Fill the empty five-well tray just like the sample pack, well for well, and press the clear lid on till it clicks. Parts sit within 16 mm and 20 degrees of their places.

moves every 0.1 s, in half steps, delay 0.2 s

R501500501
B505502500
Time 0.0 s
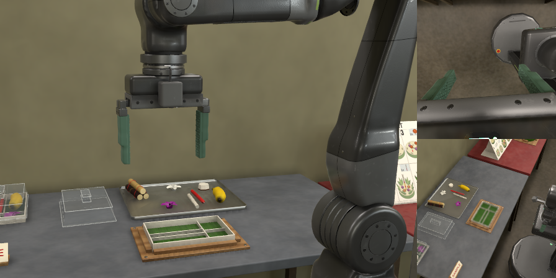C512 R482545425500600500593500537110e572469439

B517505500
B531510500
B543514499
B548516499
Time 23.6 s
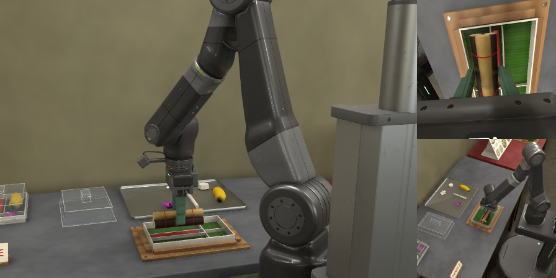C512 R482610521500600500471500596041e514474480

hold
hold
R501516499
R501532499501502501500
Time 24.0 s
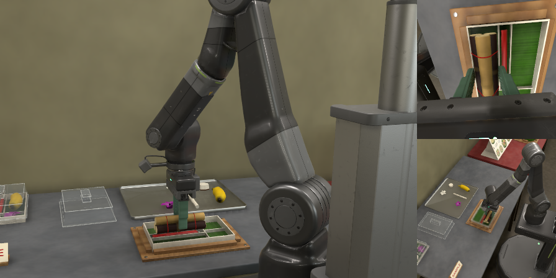C512 R483611520500600499469501595041e514474480

R500532500
R500524500500500500510
R501512499500500500509
hold
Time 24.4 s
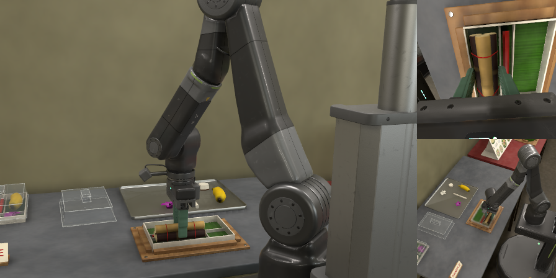C512 R483618520500600500470500595041e508477484

hold
hold
hold
hold
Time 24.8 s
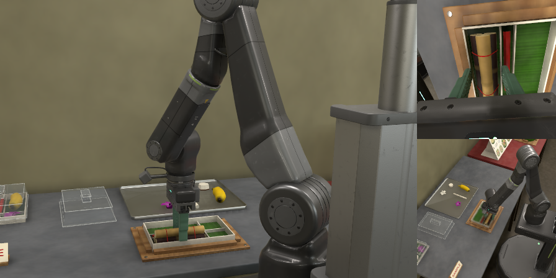C512 R483618520499600500470500595050e507477484

hold
R500480500
R501458501
R505440512500506500500
R510434529500516500500
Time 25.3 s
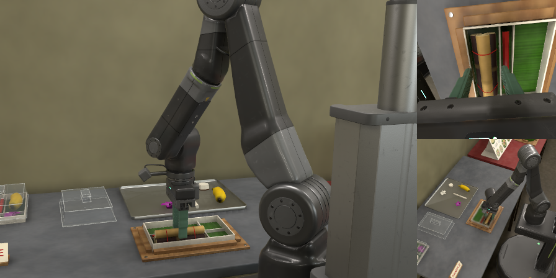C512 R483613520499600500470500595050e511475482

R520446566500538500500
R531466602500556500500
R536484619501564499500
R536496622501568499500
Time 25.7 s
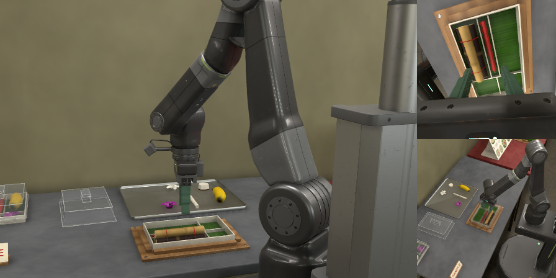C512 R487602534499600500496500600050e519473482

R536500622500568500500
R538502620500568500500
R538502620501568499500
R536502622501568499500
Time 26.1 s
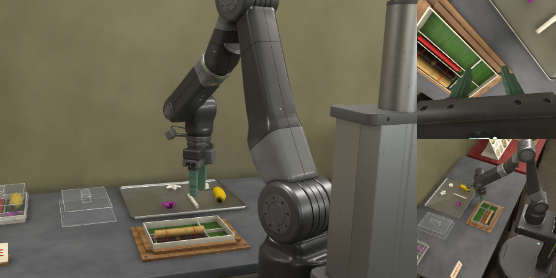C512 R495601561499600500546501589050e518478498

R536502622501568499500
R538502620501568499500
R535500617501566499500
R534500610503562500500
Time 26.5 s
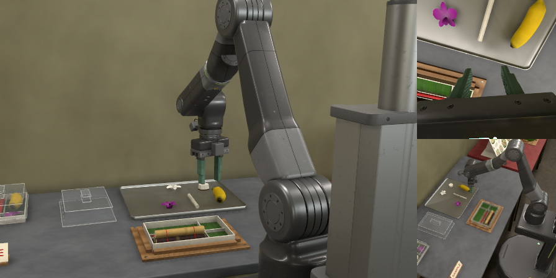C512 R504601592500600500588500548050e518487516

R526500587501550501500
R519500559500534500500
R510498529501518499500
R503498509
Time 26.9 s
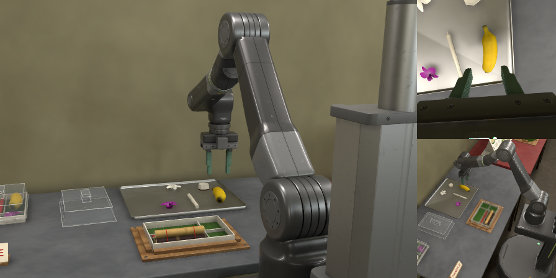C512 R509602609500600499599500516050e519496529

hold
hold
hold
hold
R499498496
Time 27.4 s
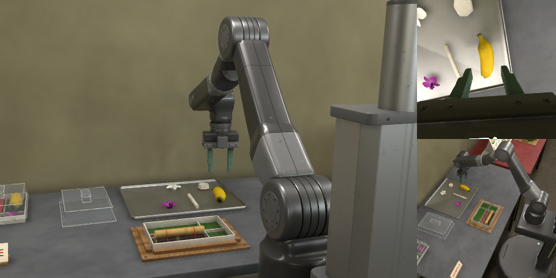C512 R509602609501600500599499515050e519497530

hold
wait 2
R500524497
R500550494
R500570494
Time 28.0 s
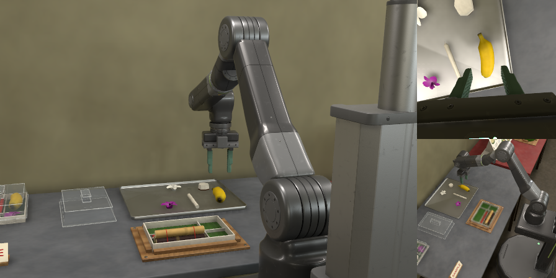C512 R509602609500600500599499515050e519497530

R502572496
R502558496
R500536497
R500518497
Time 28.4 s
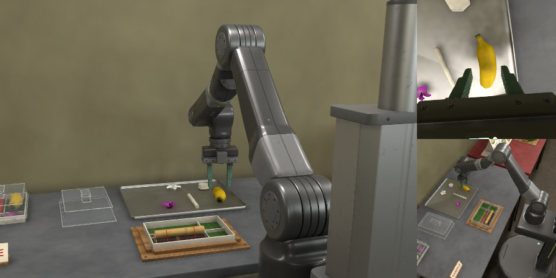C512 R509617608501600500599499515050e517503535

hold
hold
R501498499500500500497
R501498499500500500496
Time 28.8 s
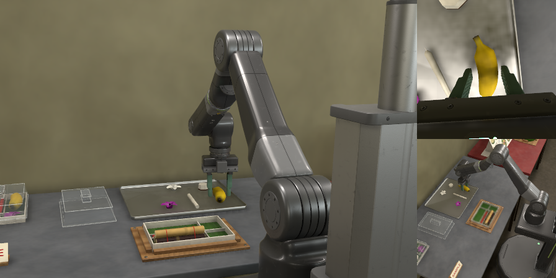C512 R509621608501600500599499515050e517504536

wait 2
R499498499501500501497
hold
R501498499500500500497
hold
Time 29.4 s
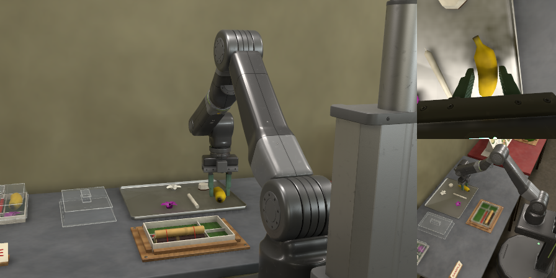C512 R509621608500600501599500515042e517504536

R500498497500500500497
hold
R500498497500500500497
hold
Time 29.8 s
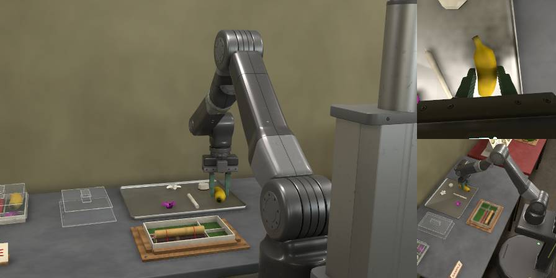C512 R509621608500600500599500515037e517504536

hold
hold
R500480500500500500497
R497460494500498500496
R488442470500482500508
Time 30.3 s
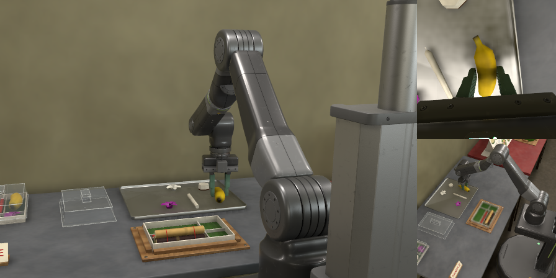C512 R509618609500600500599500515034e517503536

R475436444500462500500
R462452418500442500500
R456476399500430500500
R452490392500426500500
